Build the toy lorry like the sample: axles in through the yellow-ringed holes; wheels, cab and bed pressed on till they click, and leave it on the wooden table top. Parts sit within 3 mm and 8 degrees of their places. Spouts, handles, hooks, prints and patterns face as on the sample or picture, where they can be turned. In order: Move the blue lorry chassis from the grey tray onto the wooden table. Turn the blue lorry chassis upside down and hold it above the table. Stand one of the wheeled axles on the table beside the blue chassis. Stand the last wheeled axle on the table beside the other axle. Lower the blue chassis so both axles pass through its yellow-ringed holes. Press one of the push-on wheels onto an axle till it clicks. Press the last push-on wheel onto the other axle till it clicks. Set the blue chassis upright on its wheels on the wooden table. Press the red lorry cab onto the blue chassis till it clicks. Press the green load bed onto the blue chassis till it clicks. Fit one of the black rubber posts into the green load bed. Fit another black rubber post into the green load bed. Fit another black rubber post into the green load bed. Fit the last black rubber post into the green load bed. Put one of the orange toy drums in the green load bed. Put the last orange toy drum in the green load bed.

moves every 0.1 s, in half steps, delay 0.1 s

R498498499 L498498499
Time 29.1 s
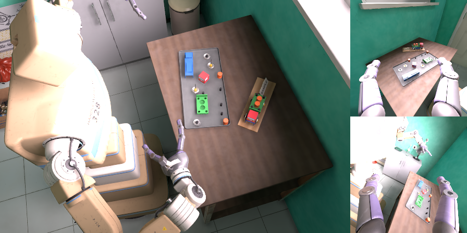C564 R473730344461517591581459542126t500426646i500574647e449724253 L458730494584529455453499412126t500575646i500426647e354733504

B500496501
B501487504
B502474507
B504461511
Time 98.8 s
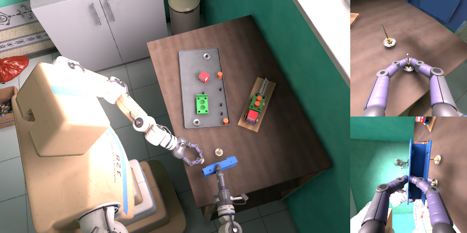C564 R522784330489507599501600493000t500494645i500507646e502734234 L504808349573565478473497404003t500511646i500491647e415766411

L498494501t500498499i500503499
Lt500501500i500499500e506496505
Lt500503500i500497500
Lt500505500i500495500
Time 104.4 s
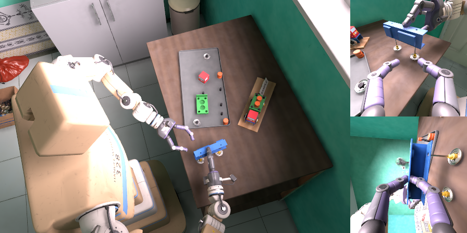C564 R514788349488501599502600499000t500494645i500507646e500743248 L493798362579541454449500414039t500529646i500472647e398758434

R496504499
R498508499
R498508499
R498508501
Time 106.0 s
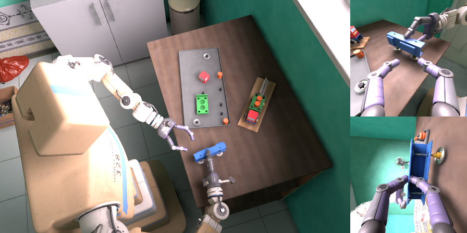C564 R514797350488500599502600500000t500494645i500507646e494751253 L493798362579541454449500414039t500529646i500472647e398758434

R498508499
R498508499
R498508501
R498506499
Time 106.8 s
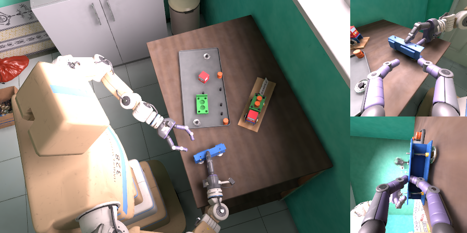C564 R514801349488501599502600500000t500494645i500507646e491754256 L493798362579541454449500414039t500529646i500472647e398758434

R498500501
hold
hold
hold
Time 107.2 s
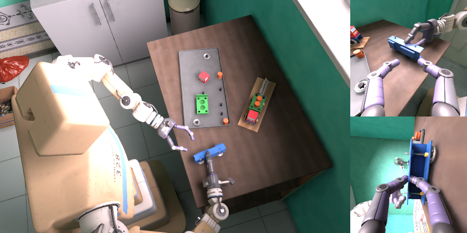C564 R514801350488500599502600500000t500494645i500507646e491755256 L493798362579541454449500414039t500529646i500472647e398758434

L504494499503494503500t500502500i500497500
L509490501505490509500
L515484502509484514500t500502500
L520482504510478520500
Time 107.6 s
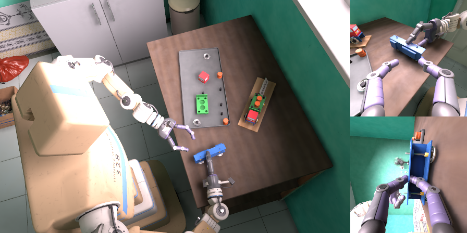C564 R514801350488501599502600500000t500494645i500507646e491755256 L494797363579545458453500412043t500530646i500470647e399758434

L525480505513472521500
L524480511512468519500
L521484521510466514500e536512468
L516492531506464506500e527508473
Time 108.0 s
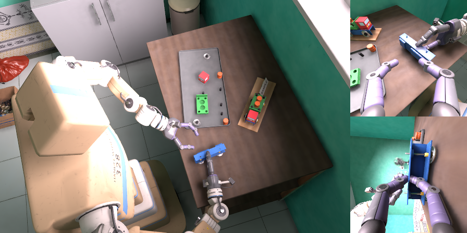C564 R514801350488501599502600500000t500494645i500507646e491755256 L499794365578558478472502404045t500531646i500469647e406760428

L504504541502466493500
L494514550499468482500
L488520556496474474500
L485520553496480472500
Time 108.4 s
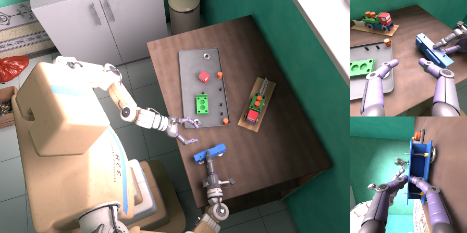C564 R514801350488500599502600500000t500494646i500507646e491755256 L500795374584554496494503400045t500531646i500469647e408762425

L486514538497486478500
L489510524497490484500
hold
L497500503
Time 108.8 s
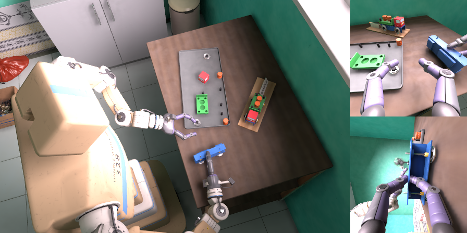C564 R514801350488501599502600500000t500494646i500507646e491755256 L499798381591542503503500400045t500531646i500469647e402764424

hold
hold
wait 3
L500500506500496500500t500488500i500512500e508498500
L502504512499492504500
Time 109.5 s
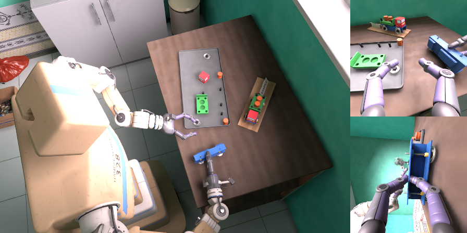C564 R514801350488501599502600500000t500494645i500507646e491755256 L498798381591541503503500400044t500531646i500469647e401765424

L505506515500488506500t500488500i500513500
L505506515500486506500t500498500i500504499
L505508515500486506500t500494498i500509497
L505506515498486507500t500499499i500503499
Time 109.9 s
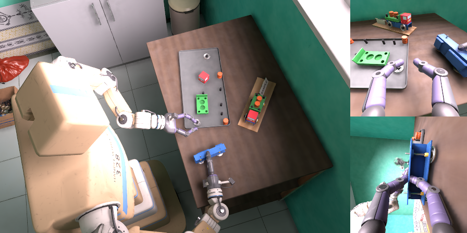C564 R514801350488501599502600500000t500494646i500507646e491755256 L500800385589545510512500401020t500519646i500482647e403765422

L505508515498486507500t500495499i500507499
L505506515500488506500t500495499i500507498
L505506515500488506500t500501501i500499501
L505506515498486507500t500498500i500503499
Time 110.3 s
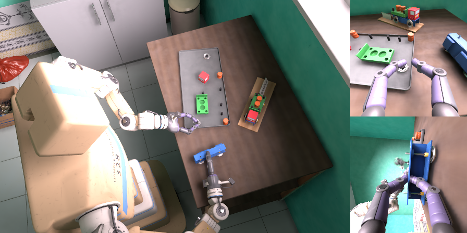C564 R514801350488501599502600500000t500494646i500507646e491755256 L501803389585550519522500402007t500513645i500489645e405766418

L505508515497486505500t500501501i500498501
L505508515500488506500t500497499i500505499
L504510511499490504500t500501501i500497502
L501514510499492504500
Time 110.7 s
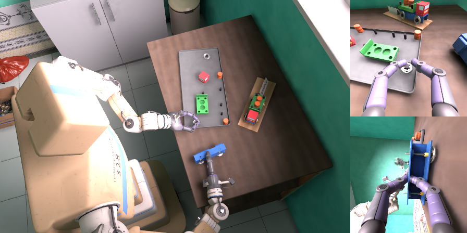C564 R514801350488501599502600500000t500494646i500507646e491755256 L502805392581553525529500404006t500513645i500490645e407767415

L499514509t500502501
L494512508
L491506511e499498511
L490500514i500499500e498496515
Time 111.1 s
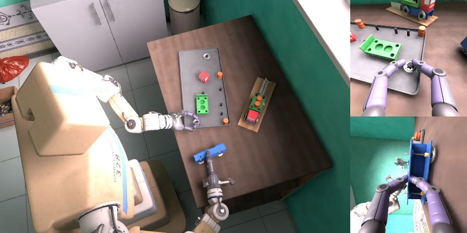C564 R514801350488500599502600500000t500494646i500507646e491755256 L502808394580554527532500405012t500515646i500486647e407767414

L491498517500498500500e495494516
L491498517
L490496516
L488496516
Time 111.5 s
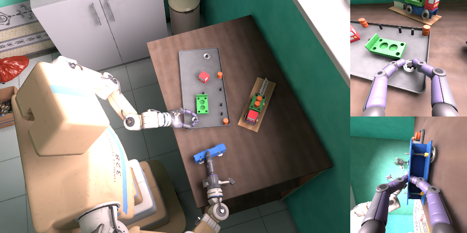C564 R514801350488501599502600500000t500494646i500507646e491755256 L501808397579554528533500406012t500515646i500486647e406767417

L489496518
L490494516t500506500i500494500
L494484506500502500500t500516500i500484500
L494476500501504498500
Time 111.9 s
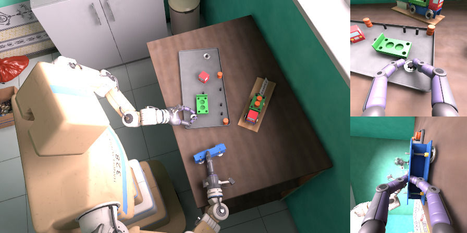C564 R514801350488501599502600500000t500494646i500507646e491755256 L499807400579554527532500405023t500521646i500481647e403766421

L489480499501508496500
L481490500502514493500
L475494499501516491500
L473496500501518491500
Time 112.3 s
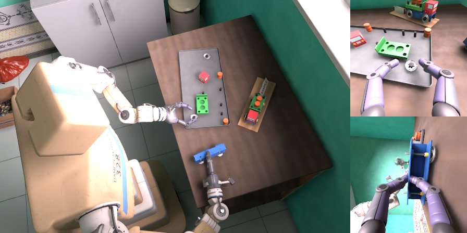C564 R514801350488500599502600500000t500494646i500507646e491755256 L497805400583551522526500403044t500531646i500470647e400764424

L473496502501518489500
L475494501501518489500
L475496499501518491500
L475496499501518491500
